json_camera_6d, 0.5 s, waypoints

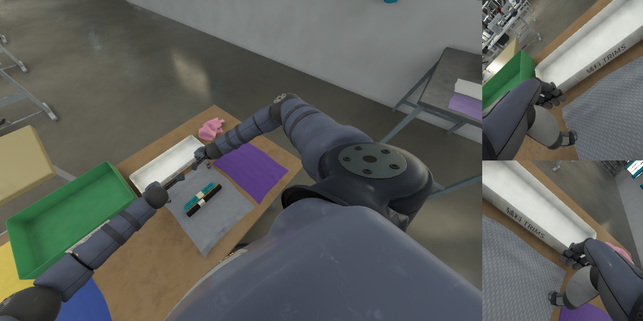R -194 15 840, -2 55 84, -74 -57 35, 55, tips 14 12 124, 21 82 126, 4 82 125, -13 82 122, -27 85 109. L -349 160 731, -2 55 84, 74 57 -35, 56, tips 15 -11 124, 21 -82 125, 4 -82 125, -13 -83 121, -27 -85 109. Base. Head -40 56. Camera 750, 0 -56 -83
{"right": {"position": [-0.194, 0.015, 0.840], "rotation": [-0.668, 0.616, -0.417, -0.744, -0.566, 0.355], "gripper": 0.055, "thumb": [0.014, 0.012, 0.124], "index": [0.021, 0.082, 0.126], "middle": [0.004, 0.082, 0.125], "ring": [-0.013, 0.082, 0.122], "little": [-0.027, 0.085, 0.109]}, "left": {"position": [-0.349, 0.160, 0.731], "rotation": [0.668, -0.615, 0.419, 0.744, 0.568, -0.353], "gripper": 0.056, "thumb": [0.015, -0.011, 0.124], "index": [0.021, -0.082, 0.125], "middle": [0.004, -0.082, 0.125], "ring": [-0.013, -0.083, 0.121], "little": [-0.027, -0.085, 0.109]}, "base": [0.000, 0.000, 0.000], "head": [-0.695, 0.976]}

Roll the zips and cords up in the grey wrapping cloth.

{"right": {"position": [-0.197, 0.022, 0.844], "rotation": [-0.668, 0.616, -0.417, -0.744, -0.567, 0.354], "gripper": 0.056, "thumb": [0.015, 0.011, 0.124], "index": [0.021, 0.081, 0.126], "middle": [0.004, 0.082, 0.125], "ring": [-0.013, 0.082, 0.122], "little": [-0.027, 0.085, 0.109]}, "left": {"position": [-0.358, 0.167, 0.747], "rotation": [0.668, -0.615, 0.419, 0.743, 0.569, -0.351], "gripper": 0.056, "thumb": [0.015, -0.011, 0.124], "index": [0.021, -0.082, 0.125], "middle": [0.004, -0.082, 0.125], "ring": [-0.013, -0.083, 0.121], "little": [-0.028, -0.085, 0.109]}, "base": [0.000, 0.000, 0.000], "head": [-0.695, 0.976]}
